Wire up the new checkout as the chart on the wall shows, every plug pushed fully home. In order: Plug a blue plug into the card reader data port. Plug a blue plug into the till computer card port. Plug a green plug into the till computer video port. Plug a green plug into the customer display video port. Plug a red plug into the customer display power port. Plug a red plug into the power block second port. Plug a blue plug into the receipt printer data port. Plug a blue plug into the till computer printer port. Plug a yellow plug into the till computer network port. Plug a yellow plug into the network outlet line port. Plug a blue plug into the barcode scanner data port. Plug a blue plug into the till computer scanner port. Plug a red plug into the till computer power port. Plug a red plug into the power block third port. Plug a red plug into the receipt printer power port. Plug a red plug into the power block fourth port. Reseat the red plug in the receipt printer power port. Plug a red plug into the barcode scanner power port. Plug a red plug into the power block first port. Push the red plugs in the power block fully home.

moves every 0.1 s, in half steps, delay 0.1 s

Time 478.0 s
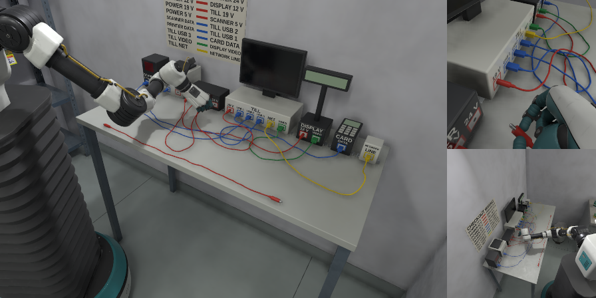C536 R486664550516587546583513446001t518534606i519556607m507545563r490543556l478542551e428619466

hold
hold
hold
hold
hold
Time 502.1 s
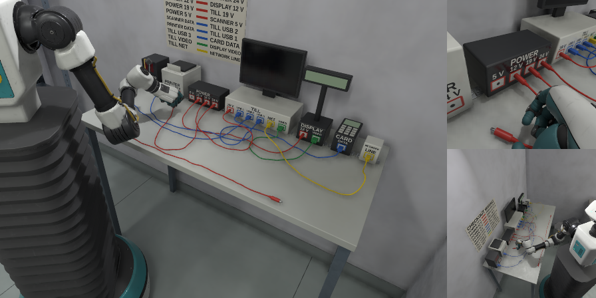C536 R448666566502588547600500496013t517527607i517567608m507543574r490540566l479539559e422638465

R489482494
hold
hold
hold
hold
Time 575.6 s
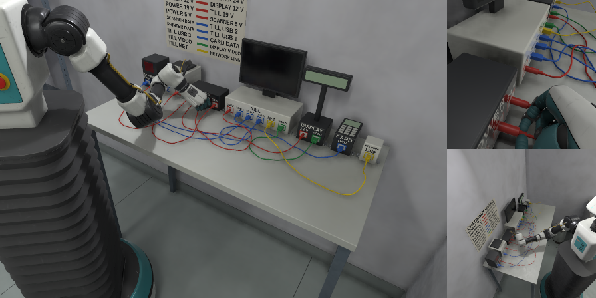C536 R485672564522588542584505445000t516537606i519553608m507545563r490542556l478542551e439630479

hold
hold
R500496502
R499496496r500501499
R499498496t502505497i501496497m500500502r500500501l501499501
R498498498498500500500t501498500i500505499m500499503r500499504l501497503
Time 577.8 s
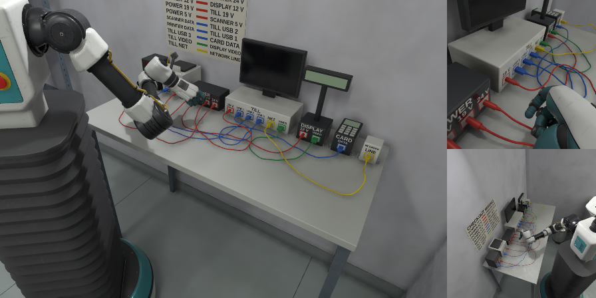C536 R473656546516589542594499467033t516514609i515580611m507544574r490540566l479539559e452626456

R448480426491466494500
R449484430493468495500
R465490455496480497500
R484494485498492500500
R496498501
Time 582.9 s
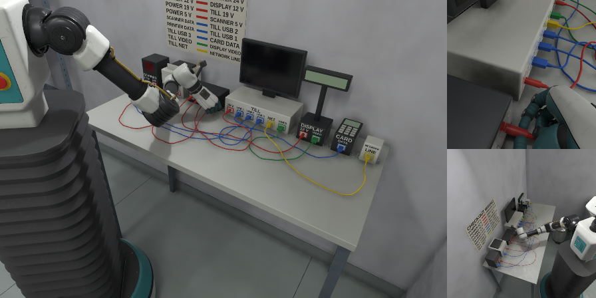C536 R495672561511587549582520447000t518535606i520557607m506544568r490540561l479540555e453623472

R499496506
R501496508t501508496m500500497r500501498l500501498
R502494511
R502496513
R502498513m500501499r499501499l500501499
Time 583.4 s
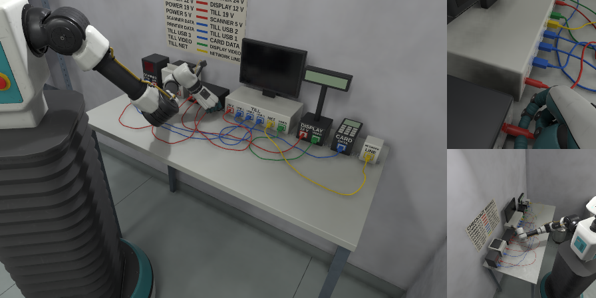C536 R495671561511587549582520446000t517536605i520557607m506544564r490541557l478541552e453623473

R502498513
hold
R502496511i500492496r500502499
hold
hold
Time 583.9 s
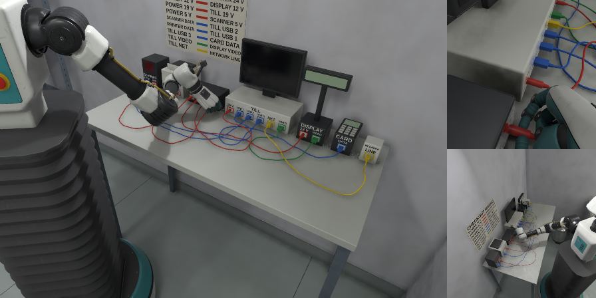C536 R495672562511587549582520446000t516536605i520557607m506545563r490542556l478542551e452623473

hold
R499496506
R496496501
hold
hold
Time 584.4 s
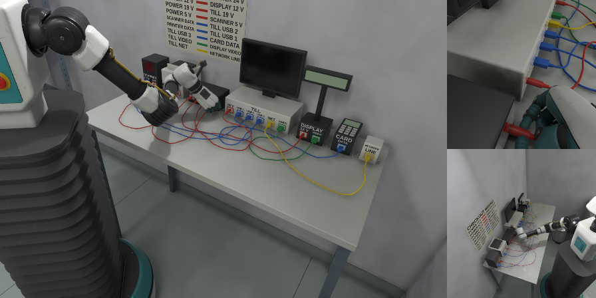C536 R495672562511587549582520447000t517535605i519557607m506545563r490543556l478542551e453623473

hold
Rt503510496i502490495
R499496504t504515492i503485491r500500501
R501496506t504516491i503484490
R503496509t504517491
R502496511i503484490r500500499
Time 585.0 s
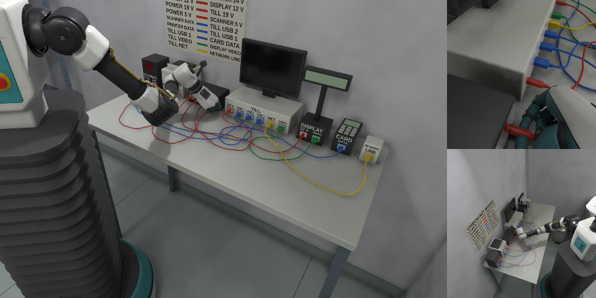C536 R495672562511587549582520446000t517536605i519556607m506545563r490543556l478542551e453623473

R504498511t504516492
hold
hold
hold
R499498504
R498498500t504513494i503488493
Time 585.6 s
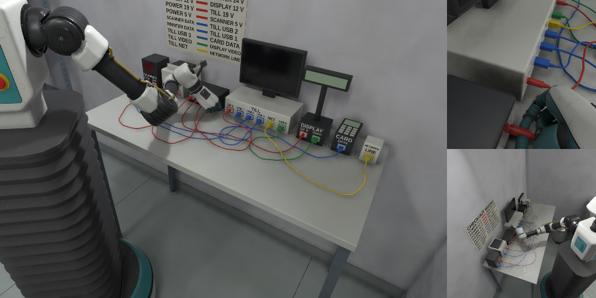C536 R495672562511587549582520446000t516536604i519556606m506545563r490543556l478542551e452623473

R498498500t501504498i501495498
Rt499499500i500501500
Rt500497500i500503500
Rt500496501i500503500
hold
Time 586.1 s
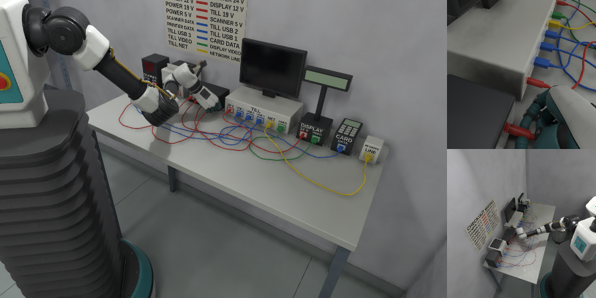C536 R495672562511587549582520447003t516534605i519559607m506545563r490543556l478542551e453623473

Rt500498500
hold
hold
Rt500498500
R496494499
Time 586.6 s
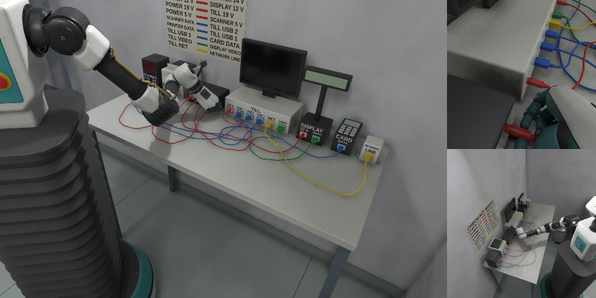C536 R495672562511587549582520447005t516532604i519560607m506545563r490543556l478542551e453623473

R496484497
R495470495
R490456486t500500501i499502500m500499503r500498502l500499502
R480448474500496498500t500495501i499508500m500499507r500499504l500499503
R452448461497484495500t499483504i497519503m500498507r500497504l501498506
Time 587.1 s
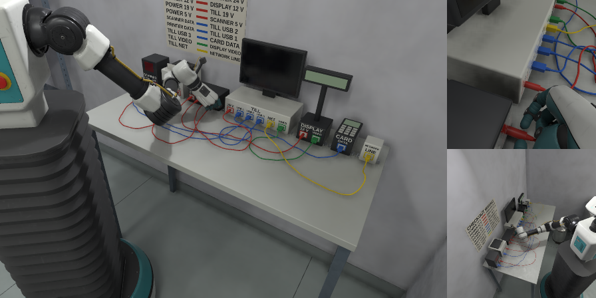C536 R494666560511587549582520447007t516530605i518562607m506544565r490542557l478541552e458620469

R425452454495474493500t499484505m500500506r500499505l500500504
R409460453493468493500t499490502m500501505r500500504l500500502
R408466455493466493500m500501503r500500504l500500502
R410474458493468493500t500499500m500500502r500500502
R414480460495468493500r500500502
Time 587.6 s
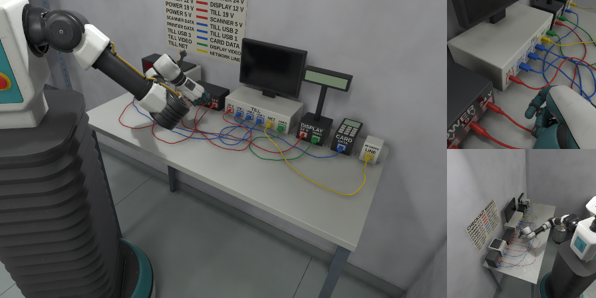C536 R477656550505588547593513465032t515514609i515580610m506544573r490541563l478540557e463617457

R416486461495470493500r500500502l501500501
R423488464495472495500
R449492477496482497500l500500501
R477496492l500499501
hold
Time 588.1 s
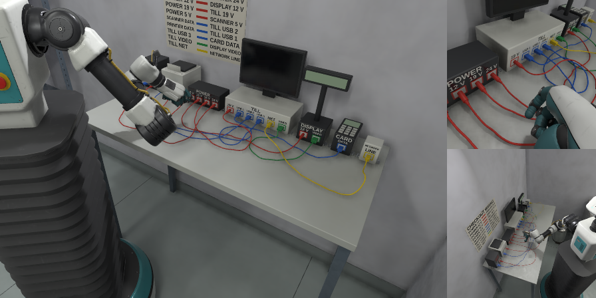C536 R458653540499590544599507488033t516514609i515580610m506543574r490540566l478540559e453625446

hold
hold
hold
hold
hold
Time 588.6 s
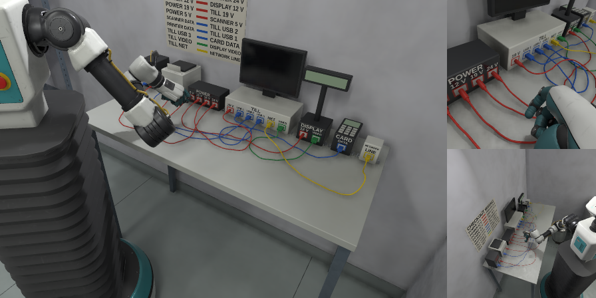C536 R458653541499590544599507488033t516514609i515580610m506543574r490540566l478539560e453625446

hold
hold
hold
hold
hold
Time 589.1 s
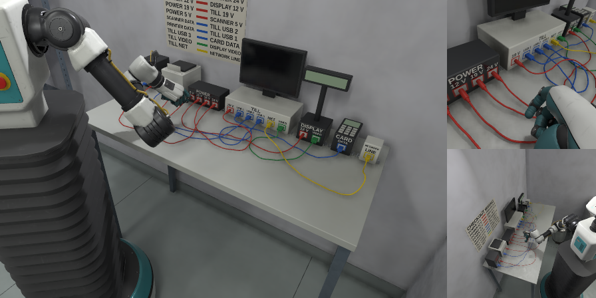C536 R458653541499590544599508488033t516514609i515580610m506543574r490540566l478539560e453625446

done
